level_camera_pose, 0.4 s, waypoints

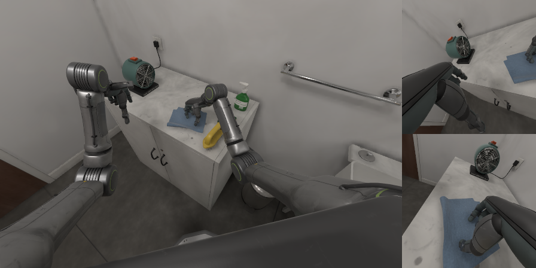R -52 592 594, -13 98 -11, -64 0 77, 35, tips 18 19 148, 18 92 149, 7 52 89, -12 48 79, -25 46 71. L -317 443 507, 0 100 0, 20 0 -98, 83, tips 18 13 147, 19 -124 148, 7 -52 88, -12 -47 82, -26 -46 72. Camera 611, 0 77 64, 100 0 0
R487648399487598489436500577035t500500500i500500500m500500500r500500500l500500500 L421611377500600500520500402083t500500500i500500500m500500500r500500500l500500500

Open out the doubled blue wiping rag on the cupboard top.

R488642399487598489436500577036t499500501l499500500 L426614384500600500520500402067t500489501i500515502m500500501r500499497l500500499
